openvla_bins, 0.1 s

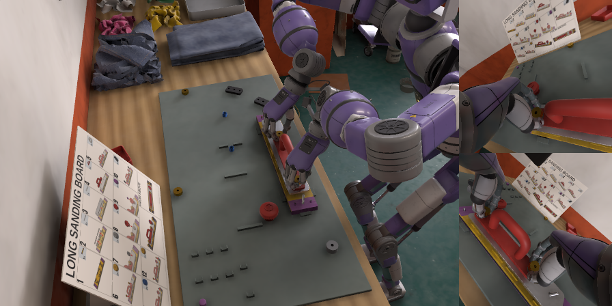R 146 -56 1260, 7 71 70, -88 38 -30, 17, tips 15 29 124, 24 61 126, 6 62 125, -10 40 64. L 181 67 1129, 7 71 70, 72 -52 47, 18, tips 16 -31 124, 24 -64 125, 6 -64 125, -10 -40 64. Base. Camera 915, -7 -71 -70

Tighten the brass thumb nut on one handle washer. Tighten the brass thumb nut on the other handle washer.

127 128 128 131 158 157 6 128 128 128 128 128 128 128 128 128 128 128 127 128 128 128 130 157 156 7 128 128 128 128 128 128 128 128 128 128 128 127 128 128 128
